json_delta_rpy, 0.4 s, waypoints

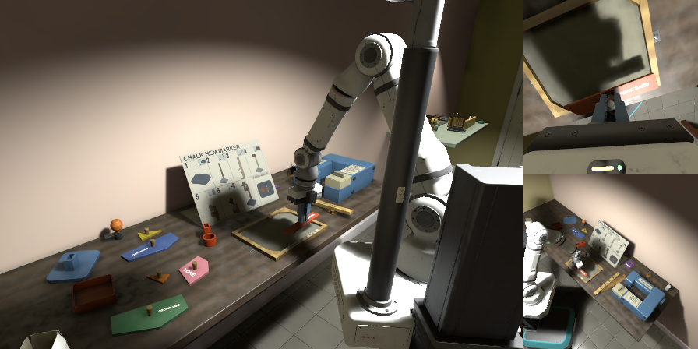R 334 297 79, 1 1 -100, 59 -80 0, 13. Base. Camera -663 365 618, 93 7 -36, 8 -100 1

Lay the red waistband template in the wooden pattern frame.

{"arm": {"position": {"x": -44.4, "y": 35.3, "z": -21.1}, "rotation": {"roll": 0.0, "pitch": 0.4, "yaw": -2.5}, "grip": 0.07}}
